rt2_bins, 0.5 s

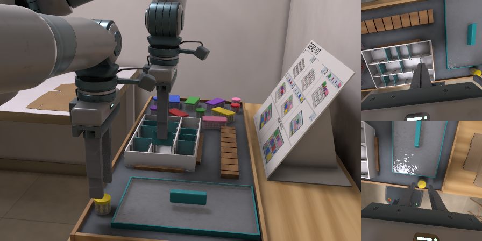R 431 -185 857, 0 0 -100, 5 -100 0, 45. L 501 44 872, 0 0 -100, 5 -100 0, 1. Camera 658 -803 1228, -13 93 -35, 99 15 4

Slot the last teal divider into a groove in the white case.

0 128 128 128 128 128 128 164 128 128 107 128 128 128 255
